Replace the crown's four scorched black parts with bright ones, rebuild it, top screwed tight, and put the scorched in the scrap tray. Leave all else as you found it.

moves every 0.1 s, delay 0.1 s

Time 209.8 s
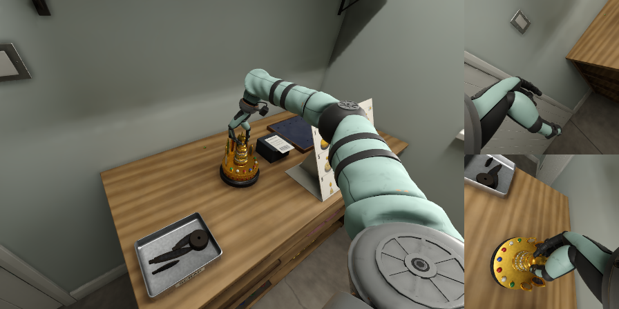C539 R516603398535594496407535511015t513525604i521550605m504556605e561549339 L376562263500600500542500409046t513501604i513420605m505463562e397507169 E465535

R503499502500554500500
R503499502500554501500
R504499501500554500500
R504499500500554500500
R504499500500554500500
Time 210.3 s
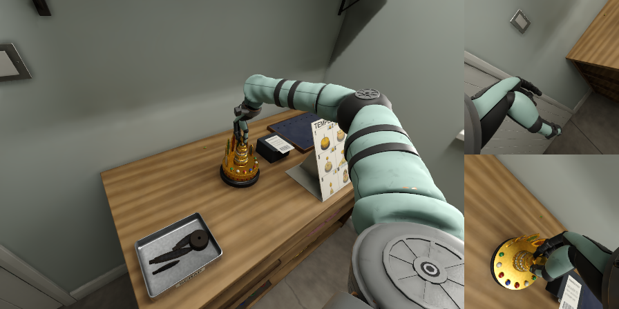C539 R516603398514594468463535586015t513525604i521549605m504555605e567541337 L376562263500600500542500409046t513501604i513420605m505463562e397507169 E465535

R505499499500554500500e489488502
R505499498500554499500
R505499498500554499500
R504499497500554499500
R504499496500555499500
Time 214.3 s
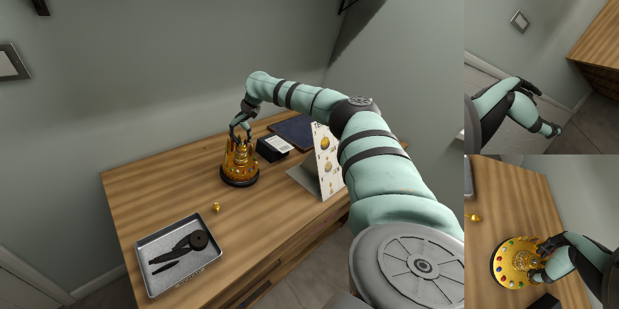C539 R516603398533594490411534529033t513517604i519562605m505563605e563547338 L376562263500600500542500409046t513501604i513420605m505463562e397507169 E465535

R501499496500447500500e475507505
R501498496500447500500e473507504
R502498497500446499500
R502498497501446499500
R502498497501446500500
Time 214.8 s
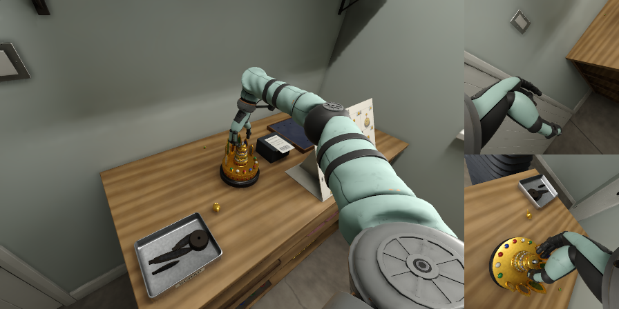C539 R516603398525594522430534438033t513516604i519562605m505563605e552551340 L377562263500600500542500409046t513501604i513420605m505463562e397507169 E465535

R503498497501446499500
R503498498501447499500
R503498499500447499500
R503498499501446499500e499500501
R502498500501446499500
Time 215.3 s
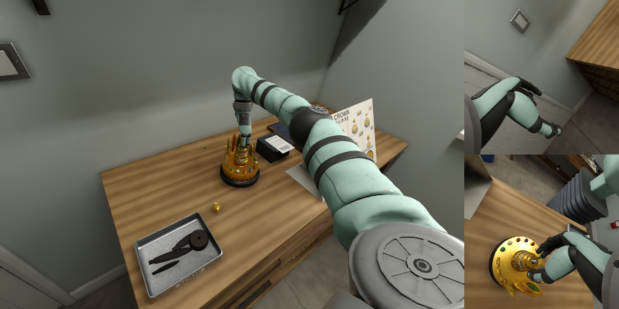C539 R516603398493594533517534408033t513516604i519562605m505563605e545553341 L377562263500600500542500409046t513501604i513420605m505463562e397507169 E465535

R503498500500447499500
R503498500500447500500
R502498501501451500500
R501499500501470500500
R501499499500490500500
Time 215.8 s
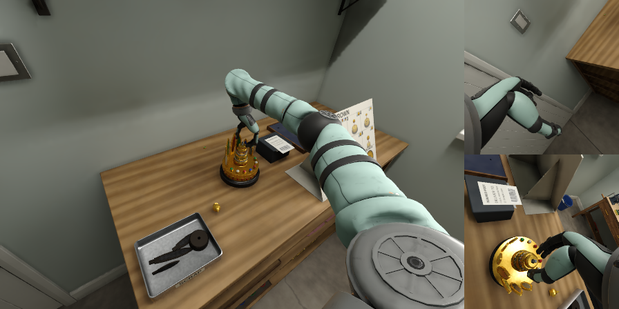C539 R516603398468594512588534466033t513516604i519562605m505563605e552556340 L377562263500600500542500409046t513501604i513420605m505463562e397507169 E465535

hold
hold
R500498499500501500500t500503500i501497500m500498500
R500498499500502500500t500505500i501495500m500496500
R500499498500503501500i500495500m500496500
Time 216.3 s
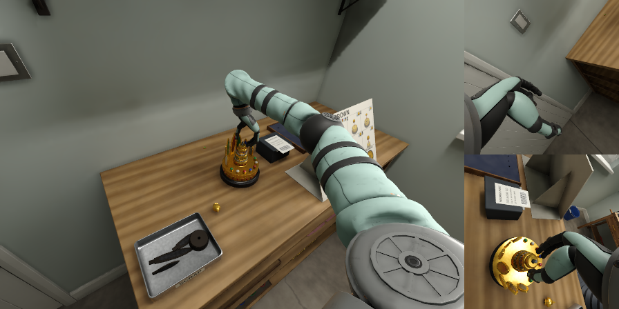C539 R516603398468594510590534473031t513518604i520561605m505562605e552556340 L377562263500600500542500409046t513501604i513420605m505463562e397507169 E465535

R501499498500504501500t500504500i500495500m500496500
R501498499500506500500t500504500i500495500m500496500
R500498498500512500500t500504500i500495500m500496500
R499498497500529500500t500504500i500495500m500496500
R499498497500546500500t500504500i500495500m500496500
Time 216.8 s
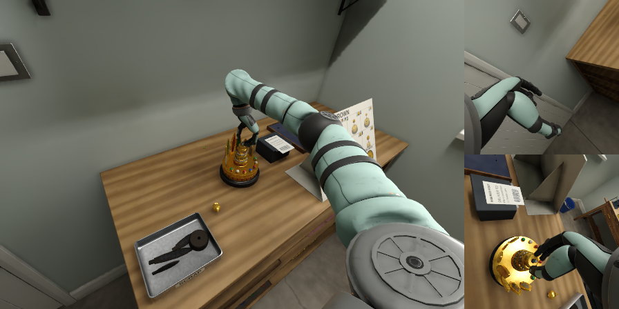C539 R516603398469594515584535457018t513524604i520553605m505555605e551556340 L376562263500600500542500409046t513501604i513420605m505463562e397507169 E465535

R499498497500553500500t500504500i500495500m500496500
R499498497500554500500t500504500i500494500m500496500
R499498498500554500500t500504500i500494500m500496500
R499498499500554500500t500504500i500494500m500495500
R499499499500554500500t500504500m500495500
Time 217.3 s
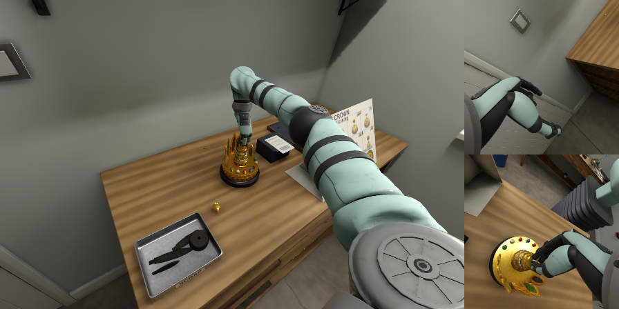C539 R516603398501594535498535406004t513530604i521545606m505549605e545553341 L377562263500600500542500409046t513501604i513420605m505463562e397507169 E465535

R499499499499553500500t500505500m500495500
R499498499499553500500t500505500m500495500e512495500
R499498500500554500500m500498500
R499499500500554501500t500507497i498496498m500497498
R500499501500554501500t501511495i497491496m500495497
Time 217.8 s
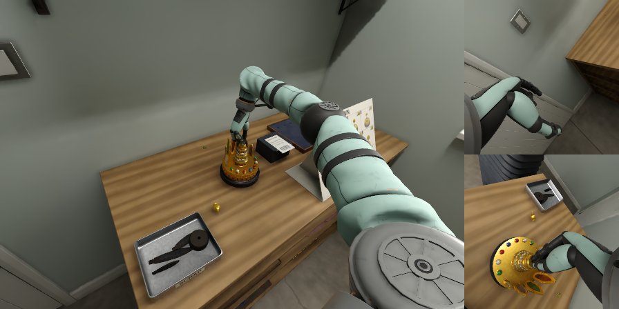C539 R516603398529594519423535446000t513535605i520542606m505543605e551551340 L377562263500600500542500409046t513501604i513420605m505463562e397507169 E465535

R501498501500554500500t500506498i499494498m500498499
R500499501501554500500e521489496
R500499501501554501500
R501498500500554501500
R502499500500554501500t501506498m500498499
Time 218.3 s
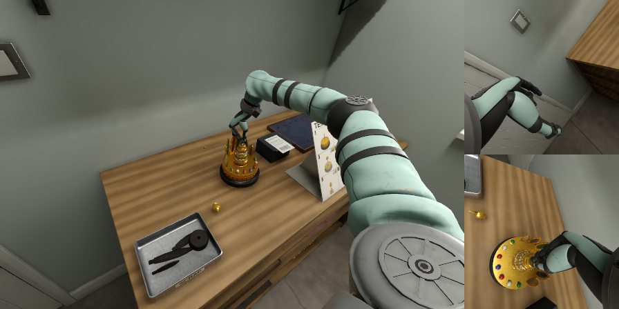C539 R516603398530594482419535548000t512536604i521539604m505542604e565544338 L376562263500600500542500409046t513501604i513420605m505463562e397507169 E465535

R502499500500553500500
R502499500500554500500e501485497
R502499500500554500500
R502499499500554500500
R502499499500554500500
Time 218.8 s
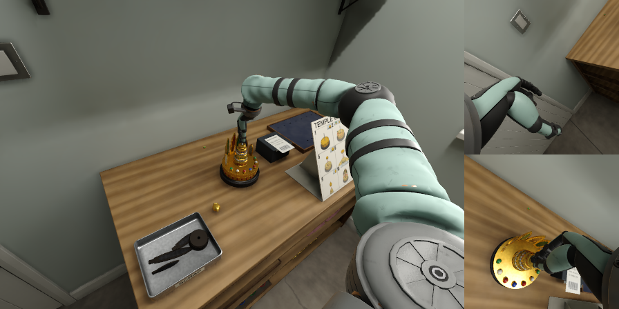C539 R516603398503594465491535593000t512536604i520538604m505542604e566538337 L376562263500600500542500409046t513501604i513420605m505463562e397507169 E465535

R502498499500554500500
R502498498500555499500e481491503
R502499497500555499500
R502499497500554499500
R502499497500554499500
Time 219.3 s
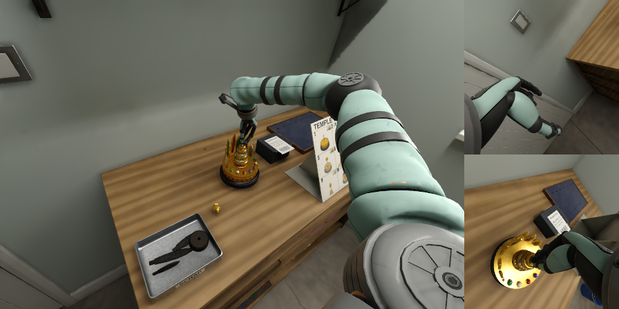C539 R516604398472594480576535555000t511536604i520538604m505542604e558535338 L376563263500600500542500409046t513501604i513420605m505463562e397507169 E465535

R501498497500551499500
R501499498499531499500
R501499499499510500500
hold
hold
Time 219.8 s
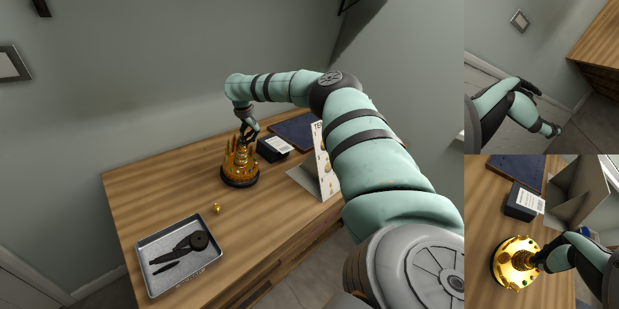C539 R516604398465594499594535503000t512536604i520538604m505542604e551534339 L376563263500600500542500409046t513501604i513420605m505463562e397507169 E465535

R501498499t502503499i499500500m500501500
R500496499t501492500i501510502m500511501
R500485499t501480501i502524503m501520501
R500472499500499500500t501476501i500526501m500521501
R499461496499494499500m500516500e498480494
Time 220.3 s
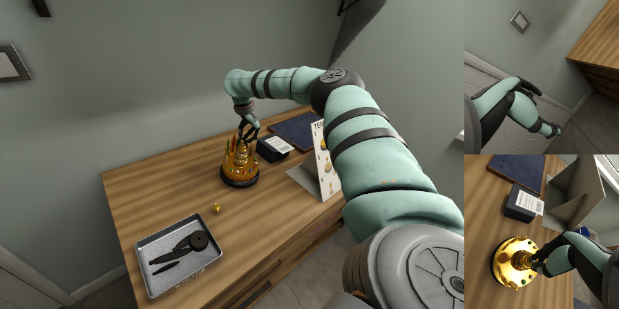C539 R516597398466594498594534504024t513521605i521556608m506559606e551532338 L376563263500600500542500409046t513501604i513420605m505463562e397507169 E465535

R497459493497486498500i499512498e497482495
R494479488495473496500t500496499i499506498e499493499
R490504483493461493500
R489517481493455491500
R489521480494454490500
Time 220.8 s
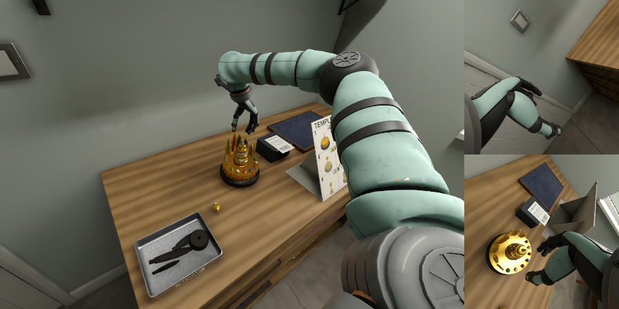C539 R512591391484595474581528552043t513511604i520567605m505567605e552527337 L377562263500600500542500409046t513501604i513420605m505463562e397507169 E465535

R488520480496455490500
R487520478497455489500
R488520477499455489500
R488520476501455489500
R489521476503455490500
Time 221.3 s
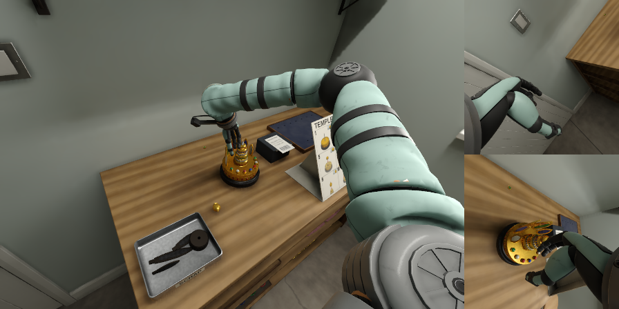C539 R507602380527593474524520595044t513511604i520567605m505567605e554531338 L377562263500600500542500409046t513501604i513420605m505463562e397507169 E465535

R489521476505455491500
R490521476507455492500
R491521475508455493500e512511500
R492521475509455494500e514511499
R493521475510455495500
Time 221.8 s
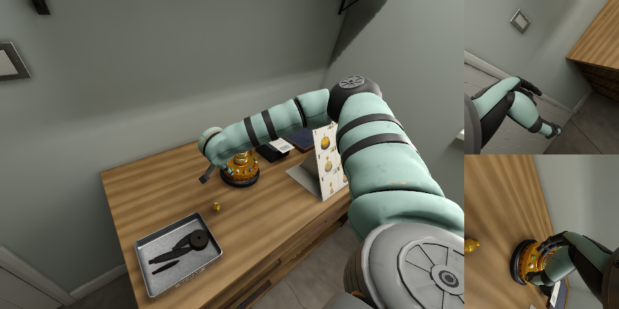C539 R501614368547586521443511582044t513511604i520567605m505567605e560536338 L377562263500600500542500409046t513501604i513420605m505463562e397507169 E465535

R494521475511455498500
R495522476511455500500
R496521478510456501500e524515493
R497520480510459502500e522512493
R499516484507468503500e517510494
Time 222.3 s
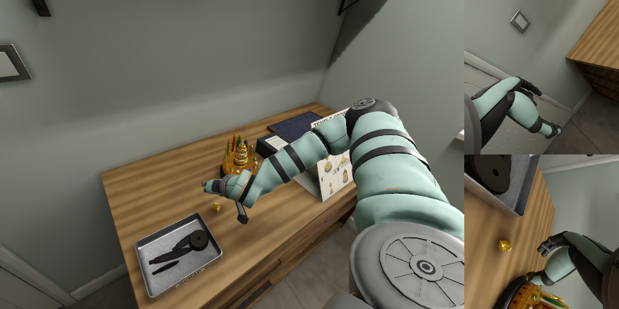C539 R496626357510575565401503512044t513511604i520567605m505567605e571545336 L376563263500600500542500409046t513501604i513420605m505463562e397507169 E465535

R500512489504478503500e511507496
R500505496502488502500e507504497
hold
hold
R501499500
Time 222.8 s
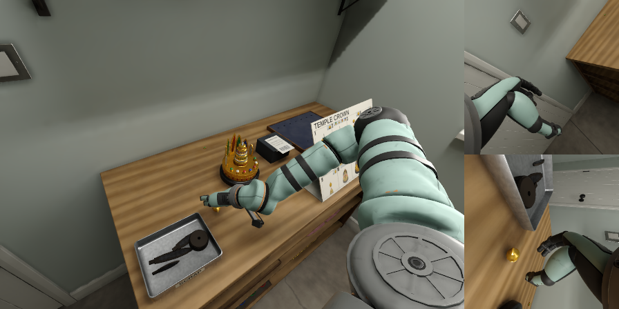C539 R494630353488571570401500484044t513511604i520567605m505567605e577548334 L376562263500600500542500409046t513501604i513420605m505463562e397507169 E465535

hold
hold
R501499501
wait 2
R500498500
hold
